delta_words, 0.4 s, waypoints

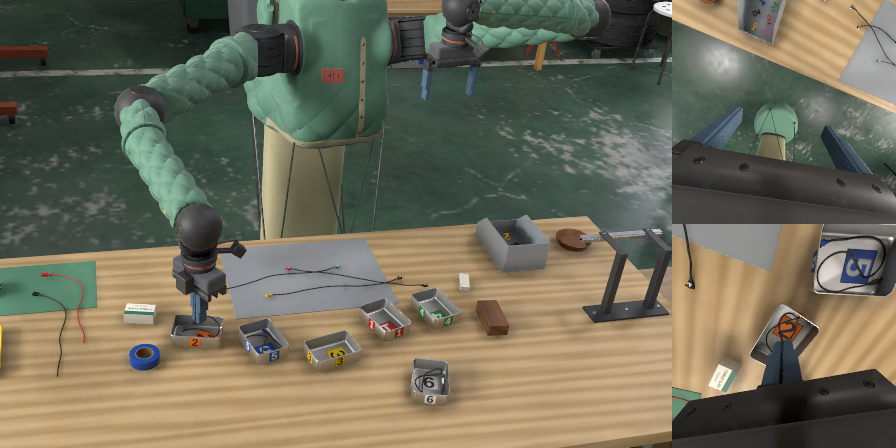R -192 1067 1370, 0 100 0, 72 1 -70, 2. L 328 780 1922, 0 100 0, -92 0 -39, 110. Camera 1123, 4 52 85, 100 -8 0

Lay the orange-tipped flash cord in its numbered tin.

R down 31 near 1 ccw 46 open 2 L right 0
